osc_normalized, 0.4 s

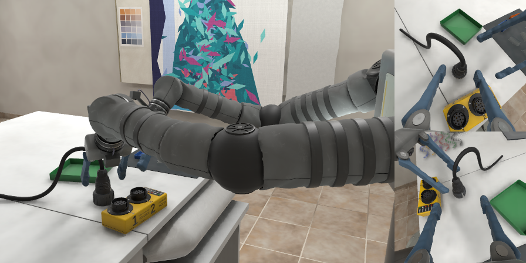R 733 -130 88, 35 67 -66, 88 -47 0, 105. L 759 -28 86, 36 -52 -78, -83 -56 -1, 75. Camera 379 835 487, 15 -94 -30, -99 -16 -1

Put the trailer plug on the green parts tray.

[0.157, 0.321, -0.119, 0.002, 0.001, 0.003, 0.11, -0.296, 0.350, 0.275, 0.000, 0.000, 0.000, -0.21]
